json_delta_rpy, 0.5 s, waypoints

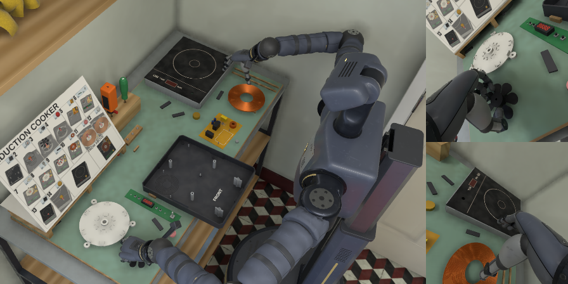R 449 -429 964, 0 0 -100, 94 -34 0, 96, tips 15 -12 123, 21 106 124, 4 106 125, -13 107 122, -28 104 102. L 535 359 839, 0 0 -100, -97 24 0, 24, tips 16 -20 106, 17 -74 107, 6 -44 75, -10 -40 66, -21 -39 60. Base. Camera 222 911 2253, 13 -60 -79, -95 -31 8

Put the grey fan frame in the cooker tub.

{"right": {"position": {"x": -0.1, "y": -0.1, "z": -0.1}, "thumb": {"thumb_x": -0.1, "thumb_y": 0.1, "thumb_z": 0.0}}, "left": {"position": {"x": -0.2, "y": -0.1, "z": -0.1}, "grip": 0.16, "thumb": {"thumb_x": 0.7, "thumb_y": -5.7, "thumb_z": 0.0}, "index": {"index_x": 0.8, "index_y": 7.8, "index_z": 0.0}, "middle": {"middle_x": 0.0, "middle_y": 0.0, "middle_z": 0.1}, "ring": {"ring_x": 0.0, "ring_y": 0.1, "ring_z": -0.1}, "little": {"little_x": 0.2, "little_y": 0.0, "little_z": 0.3}}}
